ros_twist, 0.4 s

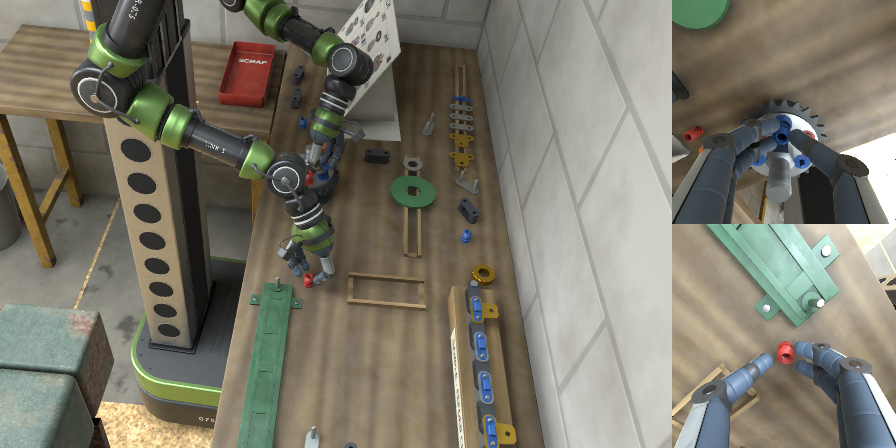R 269 -269 860, 0 0 -100, -84 54 0, 24, tips 0 -21 145, 12 20 147, -12 20 147. L 260 -8 924, 0 0 -100, -46 -89 0, 11, tips 0 14 145, 12 -13 146, -12 -14 147. Base. Camera 341 -1113 1894, -2 69 -72, 99 12 8

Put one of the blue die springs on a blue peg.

right_twist: {linear: {x: 0.000, y: -0.001, z: -0.004}, angular: {x: 0.00, y: 0.00, z: 0.00}}
right_gripper: {position: 0.024}
right_thumb: {thumb_x: 0.000, thumb_y: 0.000, thumb_z: 0.000}
right_index: {index_x: 0.000, index_y: 0.000, index_z: 0.000}
right_middle: {middle_x: 0.000, middle_y: 0.000, middle_z: 0.000}
left_twist: {linear: {x: 0.000, y: 0.000, z: -0.003}, angular: {x: 0.00, y: 0.00, z: 0.00}}
left_gripper: {position: 0.000}
left_thumb: {thumb_x: 0.000, thumb_y: 0.000, thumb_z: 0.000}
left_index: {index_x: 0.000, index_y: 0.000, index_z: 0.000}
left_middle: {middle_x: 0.000, middle_y: 0.000, middle_z: 0.000}
cmd_vel: {linear: {x: 0.000, y: 0.000}, angular: {z: 0.000}}
